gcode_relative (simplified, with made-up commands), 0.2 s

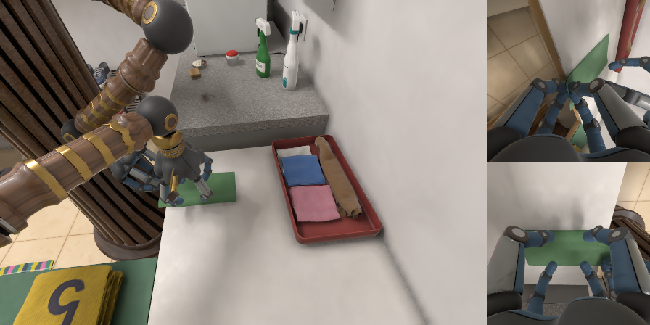R 525 -125 873, -1 9 -100, -93 36 4, 81, tips 0 -50 178, 50 0 178, 0 50 178, -51 0 179. L 398 -111 833, 76 7 -64, 39 74 54, 2, tips 0 11 177, 13 -3 176, 2 -11 175, -11 2 176. Base. Camera 834 -444 1419, -26 62 -74, 94 33 -5

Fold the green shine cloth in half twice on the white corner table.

T1 G91 G1 X1.9 Y-21.9 Z3.4 A3.5 B0.0 C-2.4 S75.4
T1 M100 (thumb) 0.0 5.1 -1.4
T1 M100 (index) -7.2 0.0 -1.3
T1 M100 (middle) 0.0 -7.6 -1.3
T1 M100 (ring) 7.5 0.0 -1.3
T2 G91 G1 X0.0 Y0.0 Z0.0 A0.0 B0.0 C0.0 S0.0
